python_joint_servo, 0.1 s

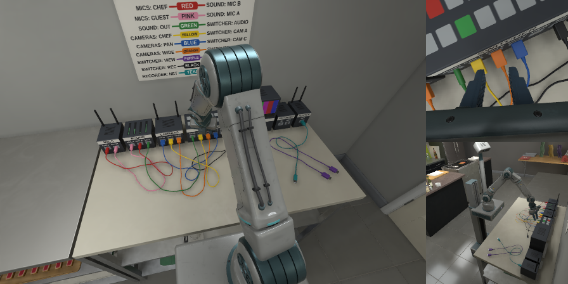R joints -10 35 -2 107 -37 18 62, 637 40 110, 40 -15 -90, -34 -94 0, 31. Torso joints 588. Base. Camera 1 135 738, 66 -13 -74, -20 -98 0
arm.servo_j([-0.171, 0.613, -0.030, 1.875, -0.649, 0.320, 1.085])
arm.gripper.move(0.031)
torso.move(0.588)
base.move(0.000, 0.000, 0.000)

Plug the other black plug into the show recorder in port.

arm.servo_j([-0.202, 0.612, -0.145, 1.877, -0.596, 0.375, 1.226])
arm.gripper.move(0.034)
